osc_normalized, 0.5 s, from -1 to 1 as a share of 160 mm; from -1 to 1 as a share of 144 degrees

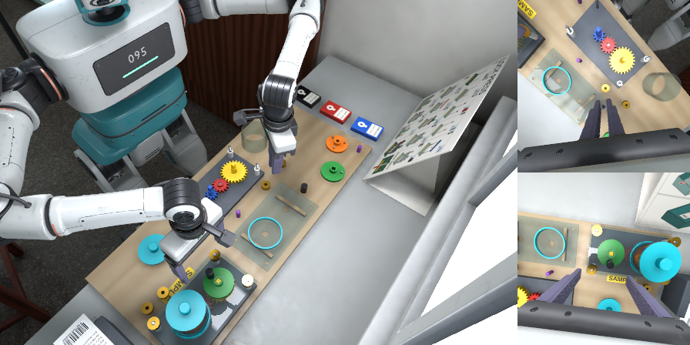R 511 -176 105, 1 0 -100, 8 -100 0, 106. L 469 120 120, 1 0 -100, -86 51 -1, 14. Base. Camera 820 -324 909, -38 42 -82, 73 68 0

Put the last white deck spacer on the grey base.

[0.000, 0.000, 0.000, 0.000, 0.000, 0.000, -0.66, -0.434, -0.617, 0.086, 0.001, 0.002, -0.089, 1.00, 0.000, 0.000, 0.000]
